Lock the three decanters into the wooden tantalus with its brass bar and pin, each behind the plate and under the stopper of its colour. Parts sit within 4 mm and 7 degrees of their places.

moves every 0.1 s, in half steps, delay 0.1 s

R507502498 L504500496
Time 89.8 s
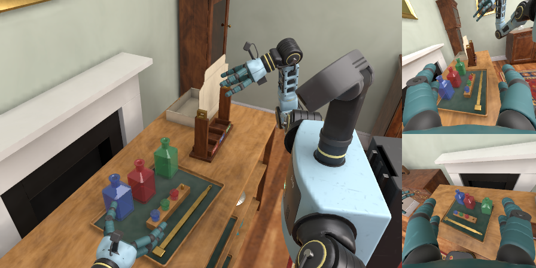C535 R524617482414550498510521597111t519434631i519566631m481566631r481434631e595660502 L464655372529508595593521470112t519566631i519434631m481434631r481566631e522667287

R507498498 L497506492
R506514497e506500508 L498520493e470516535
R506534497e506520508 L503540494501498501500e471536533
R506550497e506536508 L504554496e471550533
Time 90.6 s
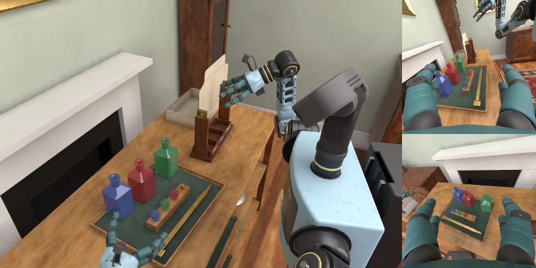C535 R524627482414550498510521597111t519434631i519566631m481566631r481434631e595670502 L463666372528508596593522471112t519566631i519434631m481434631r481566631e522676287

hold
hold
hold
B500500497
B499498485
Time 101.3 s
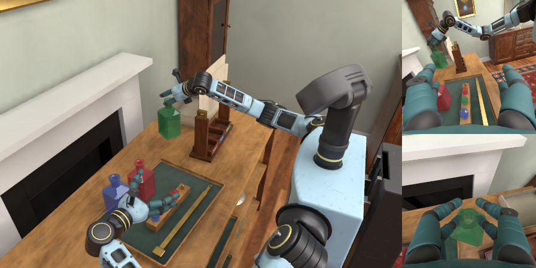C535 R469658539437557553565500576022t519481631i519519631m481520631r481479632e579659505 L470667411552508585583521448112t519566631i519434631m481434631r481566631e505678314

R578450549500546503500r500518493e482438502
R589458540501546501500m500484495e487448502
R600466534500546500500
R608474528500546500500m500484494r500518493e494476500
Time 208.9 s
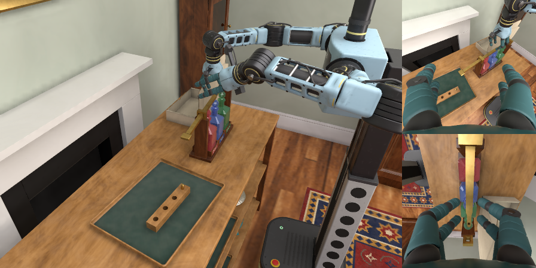C535 R516657554503600507407500537030t519477631i519523631m481523631r481477631e589605583 L516610468460559570586498551112t519566631i519434631m481434631r481566631e609582383

hold
hold
hold
hold
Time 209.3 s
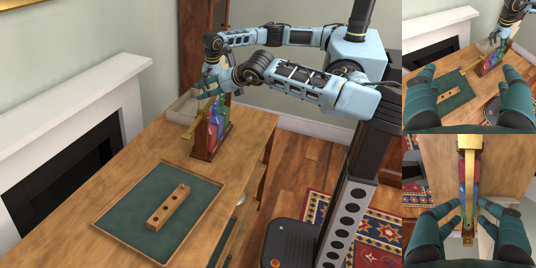C535 R516657554504600508407500537030t519477631i519523631m481523631r481477631e589605582 L515610467460559570586498551112t519566631i519434631m481434631r481566631e608582383

hold
hold
hold
hold
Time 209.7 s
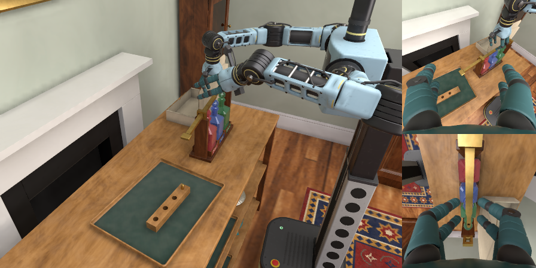C535 R516657554503600508407500537030t519477631i519523631m481523631r481477631e589605582 L515610467460559570586498551112t519566631i519434631m481434631r481566631e608582383

hold
R529502467499484504500
R529510467499486504500
R529522469
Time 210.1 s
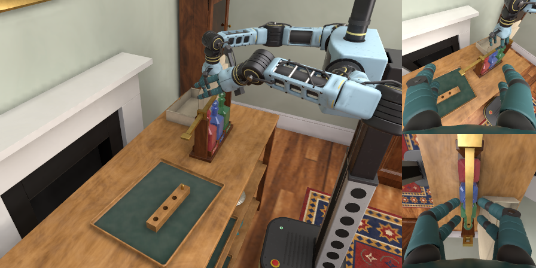C535 R516658554503600508407500537030t519477631i519523631m481523631r481477631e589605583 L515610467460559570586498551112t519566631i519434631m481434631r481566631e608582383

R527532471497488503500
R527532471
R526526469
R526514467
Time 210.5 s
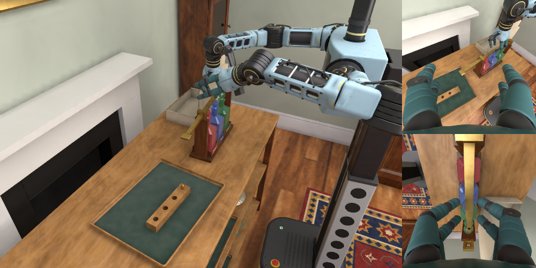C535 R516663555503600507408500539030t519477631i519523631m481523631r481477631e590608584 L515610467460559570586498551112t519566631i519434631m481434631r481566631e608582383

hold
hold
hold
hold
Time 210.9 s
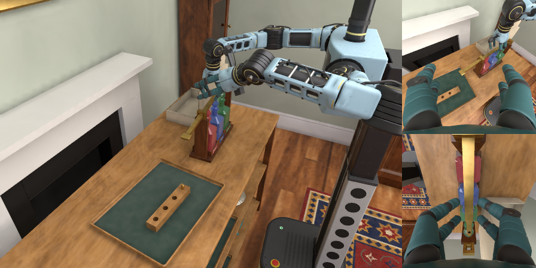C535 R517665556503600507408500539030t519477631i519523631m481523631r481477631e590609584 L515610467460559570586498551112t519566631i519434631m481434631r481566631e608582383

hold
hold
R524492462
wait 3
R524504460
R526516458
R524524457
R524524457
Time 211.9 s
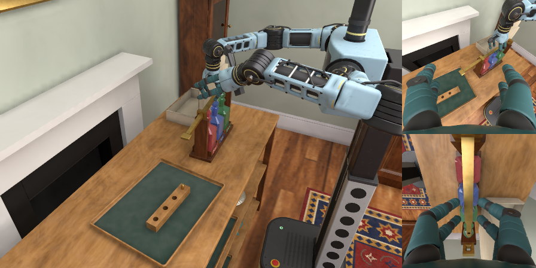C535 R516666555503600507408500539030t519477631i519523631m481523631r481477631e590609584 L515610467460559570586498551112t519566631i519434631m481434631r481566631e608582383

R526516458
hold
hold
Rt500504500i500495500m500495500r500505500
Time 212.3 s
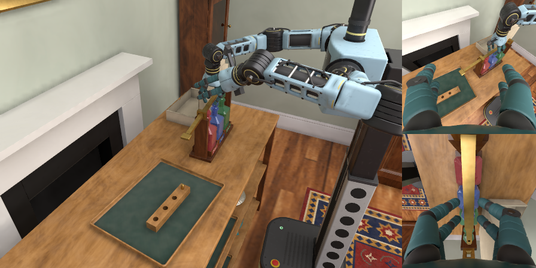C535 R516670555503600507408500539030t519477631i519523631m481523631r481477631e590611583 L515610467460559570586498551112t519566631i519434631m481434631r481566631e608582383

hold
Rt500504500i500495500m500495500
Rt500504500i500495500m500495500r500505500
Rt500504500i500495500m500495500r500504500
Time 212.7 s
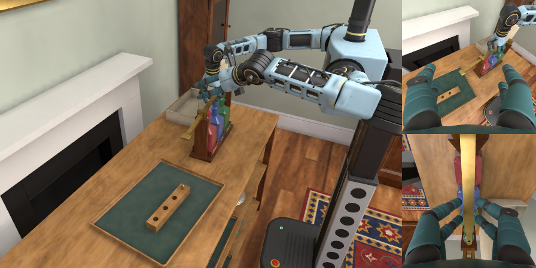C535 R516671555503600507408500539022t519481631i519519631m481519631r481481631e590611583 L515610467460559570586498551112t519566631i519434631m481434631r481566631e608582383

Rt500504500i500495500m500495500r500504500
Rt500504500i500495500m500497500r500505500
Rt500504498i500492497m500492497r500508497
Rt500513494i500478489m500478489r500522490
Rt500521489i500467479m500466479r500533480
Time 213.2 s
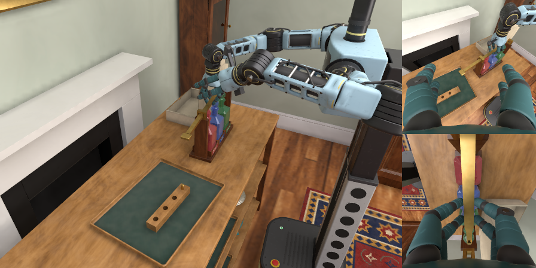C535 R516671555503600507408500539014t519484631i519515632m481515632r481484631e590611583 L515610467460559570586498551112t519566631i519434631m481434631r481566631e608582383

R526494461t500523488i500465477m500465477r500534478
R529500472493484504500t500522489i500466478m500466478
R533504485487486507500
R538506500485488508500r500533479
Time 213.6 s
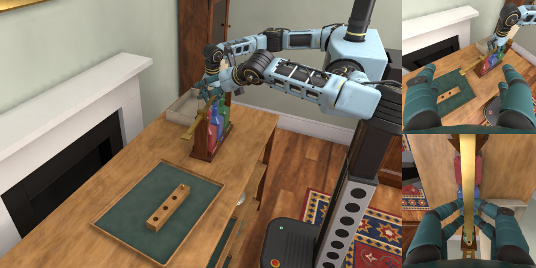C535 R516671555503600507408500539011t519486630i519513631m481513631r481486630e591611584 L515610467460559570586498551112t519566631i519434631m481434631r481566631e608582383

R541504511486488506500
R543500518490488505500
R543496521
R542494523
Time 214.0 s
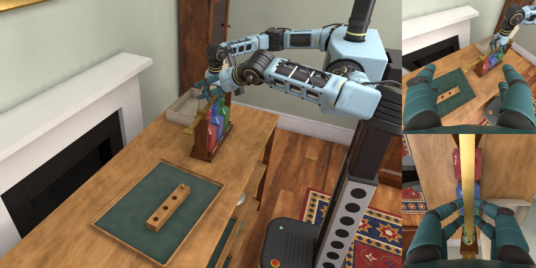C535 R519673562500600501409500540011t519486630i519513631m481514631r481486630e595613593 L515610467460559570586498551112t519566631i519434631m481434631r481566631e608582383

R540494524497488503500
R540494524499490501500
R537494519
R531492505
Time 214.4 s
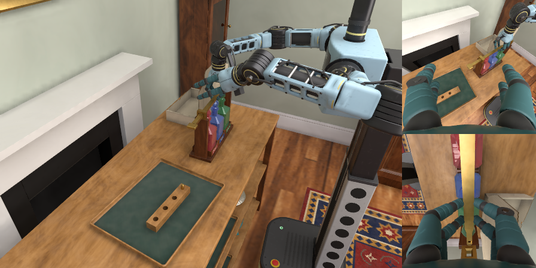C535 R523673570499600500408499540011t519486630i519513631m481514631r481486630e600614600 L515610467460559570586498551112t519566631i519434631m481434631r481566631e608582383

R524492489
hold
hold
hold
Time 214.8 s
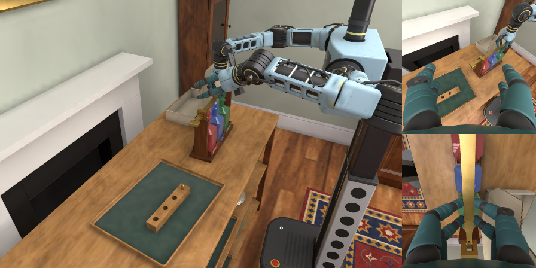C535 R525673574499600500408499540011t519486630i519513631m481513631r481486630e602613603 L515610467460559570586498551112t519566631i519434631m481434631r481566631e608582383

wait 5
R519494482
R524494492
R527494501
R527494503
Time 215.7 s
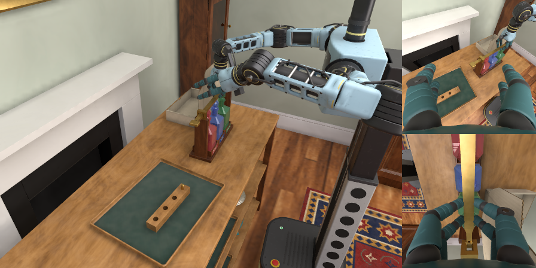C535 R525673575499600500408499540011t519486630i519513631m481513631r481486630e603613604 L515610467460559570586498551112t519566631i519434631m481434631r481566631e609582383

R526494502
R526494502
R525494499
R524494501499492501500
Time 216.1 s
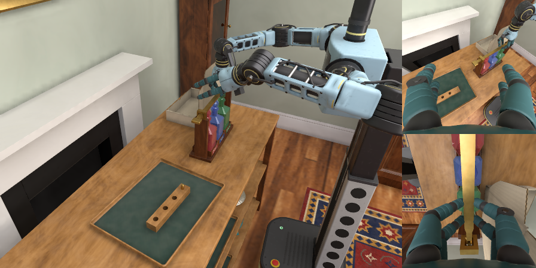C535 R527673579499600500408499540011t519486630i519513631m481513631r481486630e605613607 L515610467460559570586498551112t519566631i519434631m481434631r481566631e608582383

R524494501
R524494503
R524494503
R524494501t500516493i500473485m500473486r500526486
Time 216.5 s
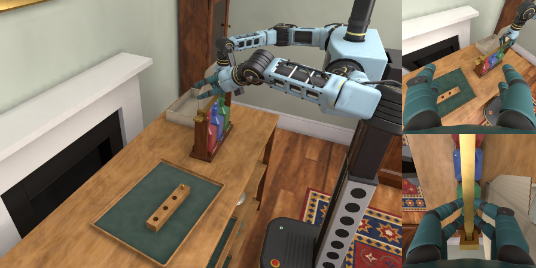C535 R529673583499600500409499540011t519486630i519513631m481514631r481486630e608613609 L515610467460559570586498551112t519566631i519434631m481434631r481566631e608582383

R520494494t500506498i500490496m500490496r500510496
Rt500499500i500501500m500501500r500499500
Rt500497500i500503500m500503500r500497500
Rt500495500i500505500m500505500r500495500
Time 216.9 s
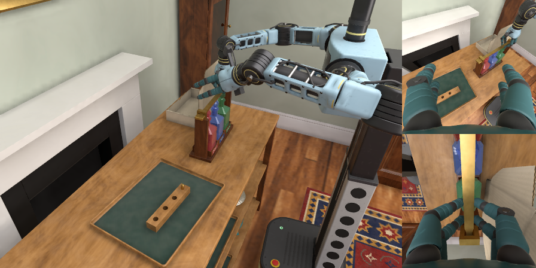C535 R530673586499600500408499540014t519485630i519515631m481515631r481485631e610613611 L515610467460559570586498551112t519566631i519434631m481434631r481566631e608582383

Rt500493500i500508500m500508500r500493500
Rt500495501
Ri500504500m500504500
hold
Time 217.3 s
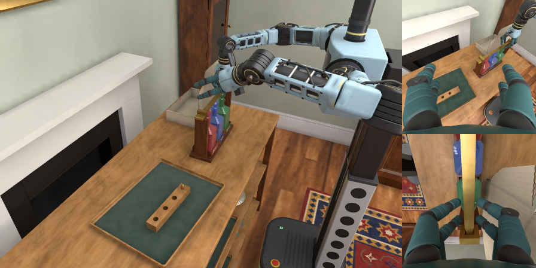C535 R531673586499600500408499540027t519478630i519522631m481522631r481478631e610613611 L515610467460559570586498551112t519566631i519434631m481434631r481566631e608582383

hold
hold
hold
R511498480
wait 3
R512490478 L504514498t500494500i500506500m500506500r500494500
R512480478 L494528500t500488500i500512500m500512500r500488500
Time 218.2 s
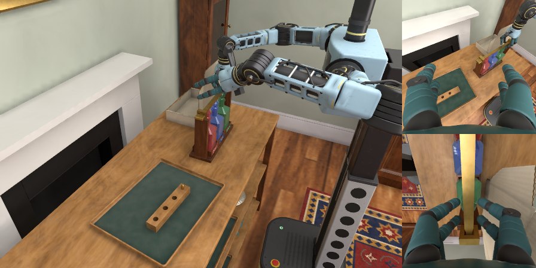C535 R530673586499600500408499540029t519477631i519523631m481523631r481477631e610613611 L515610467460559570586498551112t519566631i519434631m481434631r481566631e608582383

R515458478497492503500 L473556505t500488500i500512500m500512500r500488500
R520436475494494503500 L456580508t500489500i500511500m500511500r500489500
R534416469485496508500 L444600510t500489500i500511500m500511500r500489500
R550406462476500511500 L438610510499500501500t500489500i500511500m500511500r500489500
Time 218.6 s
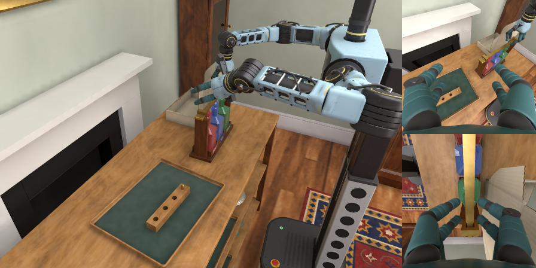C535 R531667586498600498409499541029t519477631i519523631m481523631r481477631e610611612 L508619469460559570586498550088t519551631i519448631m481448631r481553631e602584383

R564404458467502515500 L439618509t500489500i500511500m500511500r500489500
R572406458459504517500 L445624509500498503500t500489500i500511500m500511500r500489500
R576410472458508518500 L449628507t500489500i500511500m500511500r500489500
R573412489458512518500 L453632503t500488500i500511500m500511500r500489500
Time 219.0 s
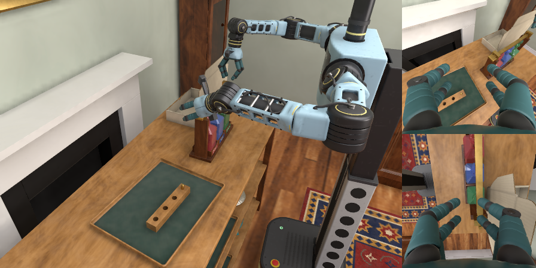C535 R539652582489598481411499545029t519477631i519523631m481523631r481477631e620609619 L497637471460559570586498551061t519537631i519460631m481460631r481540631e589594385

R568416515460516520500 L459634500502498504500t500488500i500512500m500512500r500488500
R562420539461520521500 L463638498t500493500i500512500m500512500r500488500
R554424568464524521500 L469640495t500494500i500506500m500506500r500494500
R548430589467528521500 L473640494502498504500i500506500m500506500r500494500
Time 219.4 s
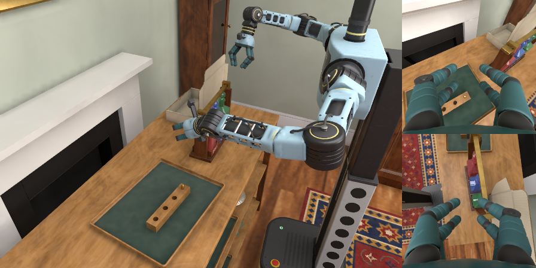C535 R548638584475590463416499554029t519477631i519523631m481523631r481477631e636608626 L489659473460558570586498551036t519525631i519473632m481473632r481527632e581610389

R546434606470532521500 L479642494t500496499i500505499m500505499r500495499
R543438618472536521500 L483644492503498503500t500492498i500512497m500512497r500488497
R546442620475536521500 L490644493503496503500t500499500i500502500m500502500r500498500
R550446619477536522500 L498642493503496503500t500502500
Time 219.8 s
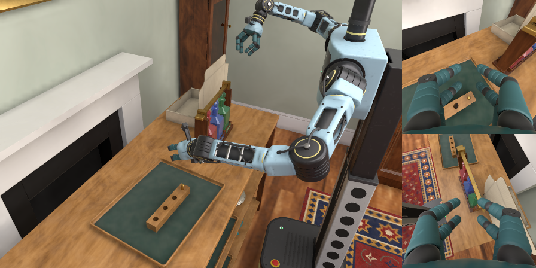C535 R554627600458579455427500568029t519477631i519523631m481523631r481477631e656604628 L484681472459557571586499550021t519519630i519481630m481481630r481519630e578625395

R559454613478538523500 L511640494502496504500t500504501i500496501m500496501r500504501
R568462605481538523500 L522632494502496504500
R578470598484538523500 L525606496502496504500
R581476587488536522500 L524578495
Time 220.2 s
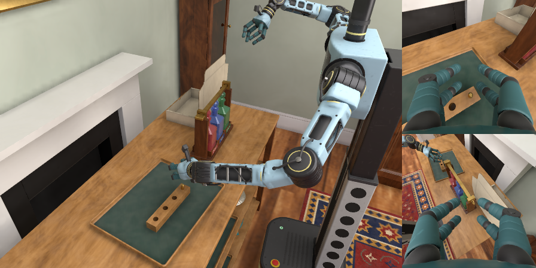C535 R563620618440568457443501582029t519477631i519523631m481523631r481477631e675599625 L484702472458555572586499551028t519522631i519478631m481478631r481522631e579640404

R571484567489528517500 L517546497
R554490548493520513500
R533496526
R519500512
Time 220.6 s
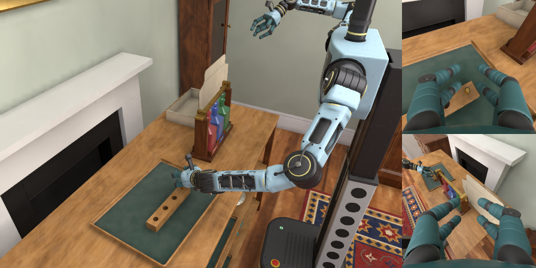C535 R572617629428559464456502590029t519477631i519523631m481523631r481477631e689592618 L486710472457554572585500552028t519522631i519478631m481478631r481522631e581646408

R511502502501502501500
L505500494
hold
hold
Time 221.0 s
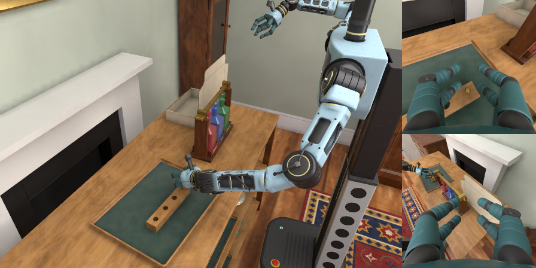C535 R573617630426558465458501591029t519477631i519523631m481523631r481477631e691592616 L486710472457555572585500552028t519522631i519478631m481478631r481522631e581646408

L507516490t500498499i500503499m500503499r500497499
L504532487500496500500t500494499i500509498m500509498r500492498
L505542489t500498499i500503499m500503499r500498499
L507542496500498500500t500496499i500506498m500506498r500494498
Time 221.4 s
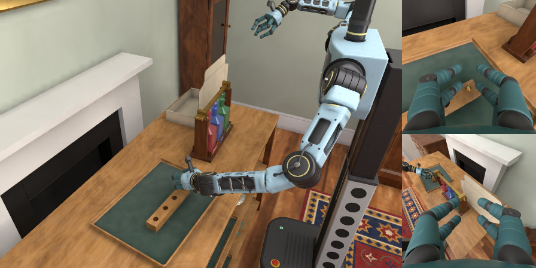C535 R573617630426558465458501591029t519477631i519523631m481523631r481477631e692591616 L486713472456555571585500552021t519519630i519482630m481482630r481518630e581647409

L508530497t500499500i500501500m500501500r500499500
Lt500496499i500505499m500505499r500494499
Lt500502501i500497502m500497502r500503502
Lt500499500i500502500m500502500r500498500
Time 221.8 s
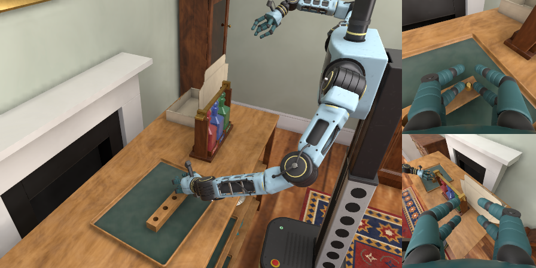C535 R573617630426558465458501591029t519477631i519523631m481523631r481477631e692591616 L486718472456555571585499553015t519516630i519486629m481485629r481515629e581650413

L507500496t500497500i500504499m500505499r500496499
Li500506498r500494498
Lt500496499i500505498m500506498r500495498
Lt500497499i500504499r500495498
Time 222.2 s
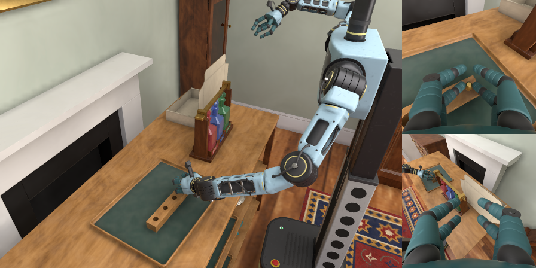C535 R573617630426558465458501591029t519477631i519523631m481523631r481477631e692591616 L486718472456555571585499553009t519514630i519489629m481487630r481514630e581650413

Lr500495499
Lr500495499
hold
hold
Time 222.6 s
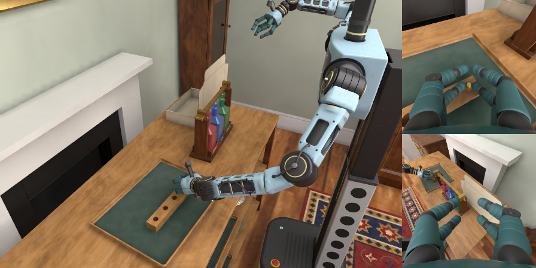C535 R573617630426558465458501591029t519477631i519523631m481523631r481477631e691591616 L486718472456555571585499553004t519512629i519492628m481487630r481513630e581650413

hold
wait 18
L505500494
hold
hold
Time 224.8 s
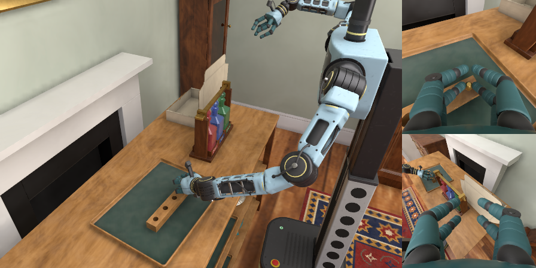C535 R573617630426558465458501591029t519477631i519523631m481523631r481477631e691591616 L486718472456555571585499553004t519512629i519492628m481487630r481513630e581650413

hold
hold
hold
hold
hold
hold
L507498496
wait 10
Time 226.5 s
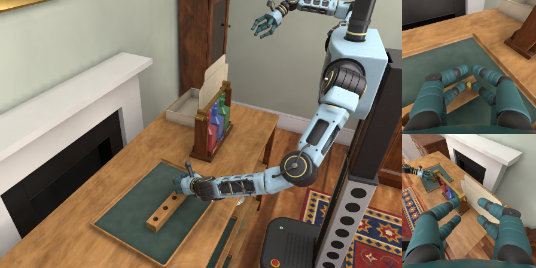C535 R573617630426558465458501591029t519477631i519523631m481523631r481477631e691591616 L486718471456555571585499553004t519512629i519492628m481487630r481513630e581650413

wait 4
L505496494
L505482494
L505466494e468486514
L507452493
L505450491
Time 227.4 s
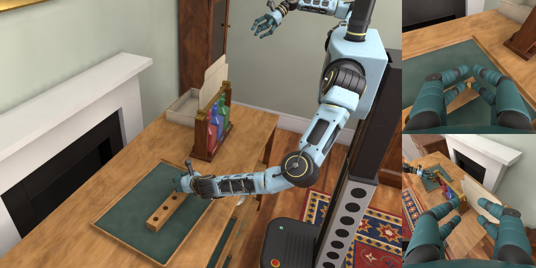C535 R573617630426558465458501591029t519477631i519523631m481523631r481477631e691592616 L486715472456555571585499553004t519512629i519492628m481487630r481513630e581649412

L507462493
hold
hold
hold
